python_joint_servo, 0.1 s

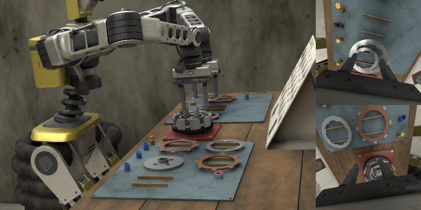R joints 103 26 -106 103 -81 77 -20, 414 -70 105, 0 0 -100, -100 -7 0, 57. L joints 106 52 -115 118 -88 75 -27, 387 208 78, 1 1 -100, 100 0 1, 64. Torso joints 390. Base. Camera 801 -1585 471, -31 93 -22, 95 29 -10
right.servo_j([1.796, 0.459, -1.853, 1.805, -1.412, 1.347, -0.343])
right.gripper.move(0.057)
left.servo_j([1.843, 0.908, -2.005, 2.053, -1.530, 1.304, -0.470])
left.gripper.move(0.064)
torso.move(0.390)
base.move(0.000, 0.000, 0.000)

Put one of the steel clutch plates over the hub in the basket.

right.servo_j([1.775, 0.579, -1.875, 1.779, -1.438, 1.347, -0.478])
left.servo_j([1.831, 0.762, -1.951, 2.037, -1.492, 1.310, -0.341])
left.gripper.move(0.070)
